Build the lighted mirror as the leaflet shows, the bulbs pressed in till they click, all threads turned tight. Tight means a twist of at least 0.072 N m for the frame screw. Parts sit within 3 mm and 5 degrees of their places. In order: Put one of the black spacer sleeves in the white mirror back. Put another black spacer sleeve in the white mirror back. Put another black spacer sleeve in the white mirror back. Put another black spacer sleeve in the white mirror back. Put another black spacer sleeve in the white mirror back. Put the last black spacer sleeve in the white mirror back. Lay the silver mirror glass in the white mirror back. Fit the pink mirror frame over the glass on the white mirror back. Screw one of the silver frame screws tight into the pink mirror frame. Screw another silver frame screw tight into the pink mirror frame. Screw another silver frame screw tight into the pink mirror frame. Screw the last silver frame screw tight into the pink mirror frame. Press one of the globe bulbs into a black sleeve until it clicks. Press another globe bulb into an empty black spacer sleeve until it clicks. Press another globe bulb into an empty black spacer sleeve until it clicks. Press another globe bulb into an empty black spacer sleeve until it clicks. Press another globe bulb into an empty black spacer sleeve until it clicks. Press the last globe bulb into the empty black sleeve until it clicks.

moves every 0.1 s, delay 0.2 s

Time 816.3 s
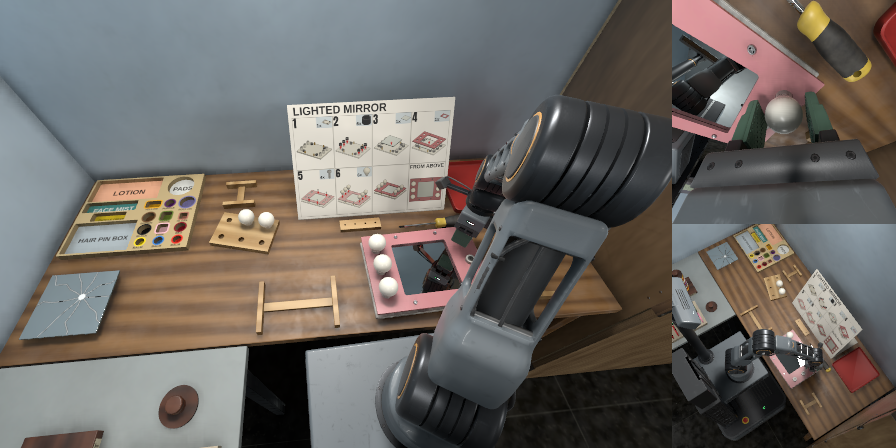C553 R577652358500600500560500580049e551545302 E493553

R491475501
R480472503
R461476505
R445483507
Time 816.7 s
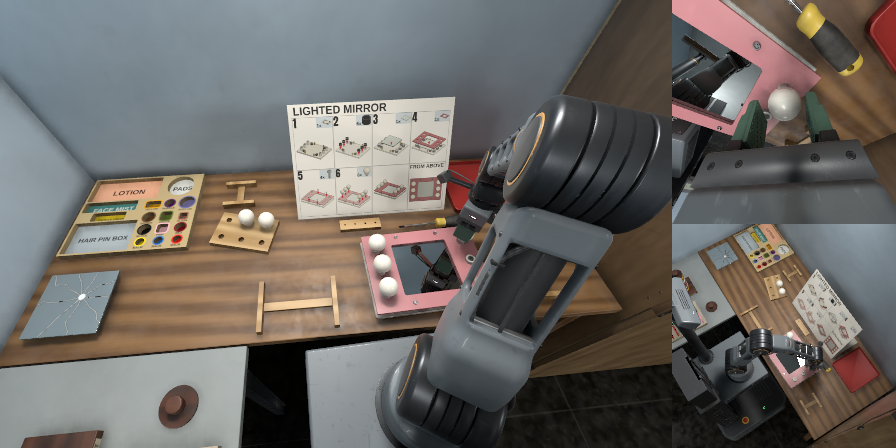C553 R576645358500600501560499580049e549542298 E493553

R436491508
R435495509499501500500
R434498509
R433499509
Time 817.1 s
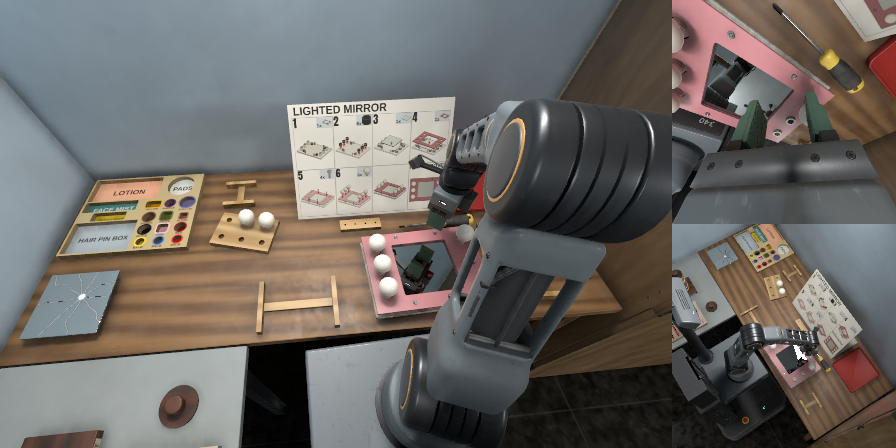C553 R556638361501600501560499580049e541539293 E493553

R433500509500501501500
R434501509
R433501509
R433501509
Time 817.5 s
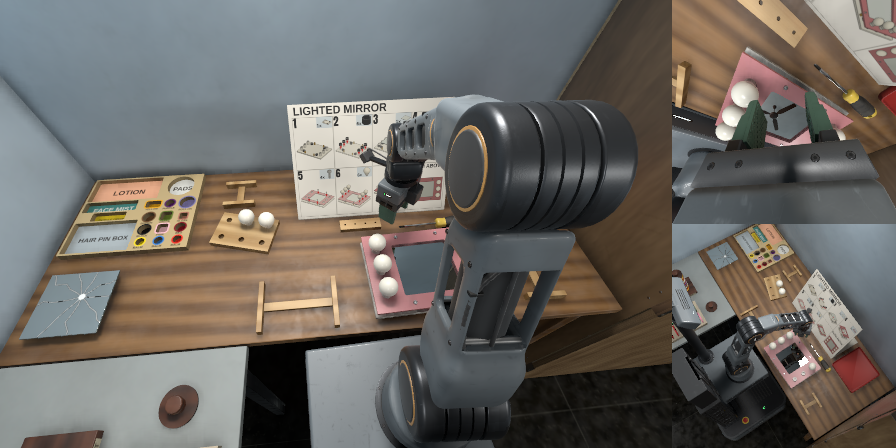C553 R528637364501600500561499579049e533540295 E493553

R433501510500501501500
R433501510
R433501509
R433501509500501500500
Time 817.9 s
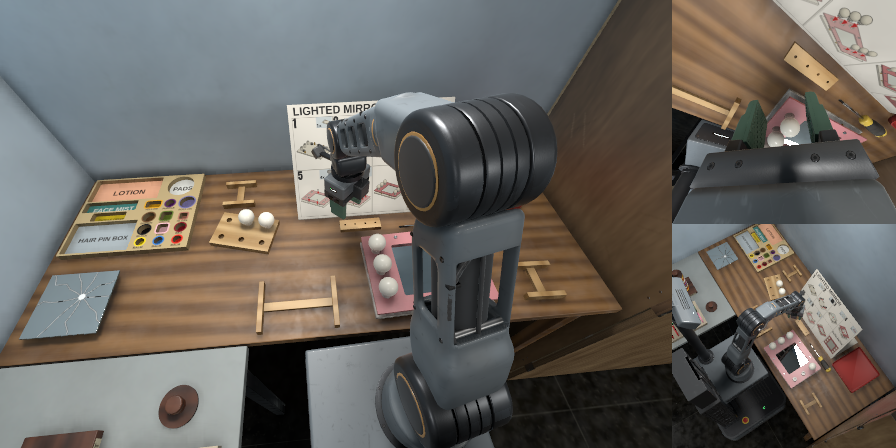C553 R500637368500600500562500579049e524543300 E493553

R433503510
R433504510
R434508509
R435513509
